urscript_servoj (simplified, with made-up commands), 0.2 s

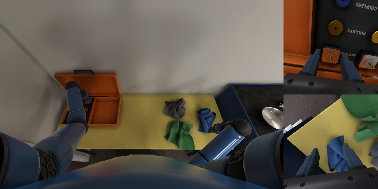R joints 52 -8 120 4 -104 -28, 294 -461 138, 14 -6 -99, 39 92 0, 58. L joints 26 28 58 2 -81 -27, 568 445 58, 10 1 -100, 0 100 1, 50. Torso joints 775. Base. Head 0 57. Camera 100 0 887, 54 0 -84, 0 -100 0
right: servoj([0.9047, -0.1396, 2.0923, 0.0755, -1.8169, -0.4858])
right: rq_move(96)
left: servoj([0.4563, 0.4912, 1.0208, 0.0385, -1.4205, -0.4649])
left: rq_move(118)
set_torso([0.775])
set_base([0.000, 0.000, 0.0000])
set_head([-0.0003, 1.0013])

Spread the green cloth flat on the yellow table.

left: servoj([0.4559, 0.4694, 1.1571, 0.0423, -1.5369, -0.4642])
set_base([0.000, 0.000, 0.0001])
